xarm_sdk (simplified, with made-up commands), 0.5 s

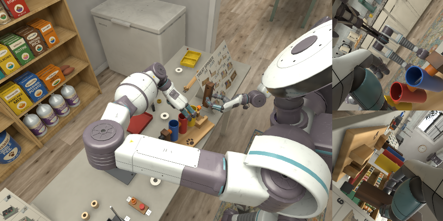R 436 -310 972, 100 -4 2, 4 100 0, 24, tips 22 34 153, 33 78 155, 9 78 154. L 495 -86 1053, -8 -32 -94, 98 -20 -1, 92, tips 21 -2 153, 34 -114 155, 9 -114 154. Base. Camera 138 541 1907, 38 -53 -76, -84 -53 -6
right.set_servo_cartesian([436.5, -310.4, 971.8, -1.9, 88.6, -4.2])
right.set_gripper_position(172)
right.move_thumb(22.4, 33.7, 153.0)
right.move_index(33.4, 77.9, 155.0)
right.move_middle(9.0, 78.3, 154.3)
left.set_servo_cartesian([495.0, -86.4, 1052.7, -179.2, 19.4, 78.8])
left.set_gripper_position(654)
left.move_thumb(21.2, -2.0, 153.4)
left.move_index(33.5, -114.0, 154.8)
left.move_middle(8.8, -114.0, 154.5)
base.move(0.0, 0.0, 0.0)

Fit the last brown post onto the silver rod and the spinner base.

right.set_servo_cartesian([428.0, -300.0, 909.6, -68.6, 89.4, -72.1])
right.set_gripper_position(66)
right.move_thumb(24.8, 59.5, 145.0)
right.move_index(31.4, 64.5, 150.2)
right.move_middle(8.2, 66.4, 149.4)
left.set_servo_cartesian([494.9, -86.9, 1051.2, -179.6, 20.1, 78.2])
left.set_gripper_position(652)
left.move_thumb(21.3, -1.8, 153.8)
left.move_index(33.6, -114.0, 154.8)
left.move_middle(8.9, -114.2, 154.5)
